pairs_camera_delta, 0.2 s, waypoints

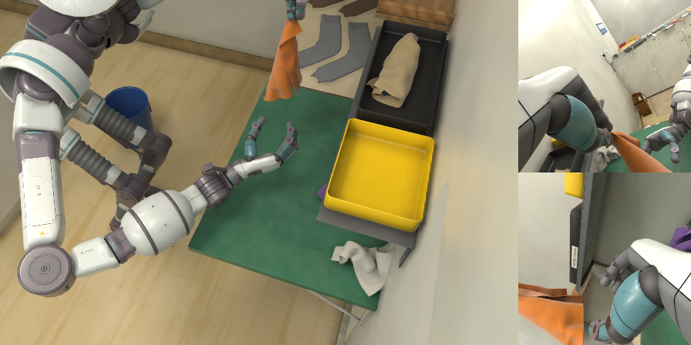R 45 -130 1195, 31 -92 23, 94 27 -20, 60, tips 21 18 153, 30 98 155, 5 98 155. L 81 -375 1013, -3 83 55, 12 -54 83, 0, tips 18 -46 154, 26 -63 155, 6 -56 152. Base. Camera 1918, -1 -56 -83

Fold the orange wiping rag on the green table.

R: position x=-2 y=-10 z=+1 rotation rx=+2.2 ry=+0.6 rz=-0.4 grip=-2 thumb thumb_x=+0 thumb_y=+1 thumb_z=+0 index index_x=+0 index_y=-1 index_z=+0 middle middle_x=+0 middle_y=-1 middle_z=+0 | L: position x=+0 y=-4 z=-6 thumb thumb_x=+7 thumb_y=-30 thumb_z=-12 index index_x=+3 index_y=+20 index_z=-8 middle middle_x=+1 middle_y=+4 middle_z=-2 | base forward=+0 left=+0 turn_left=+0.0
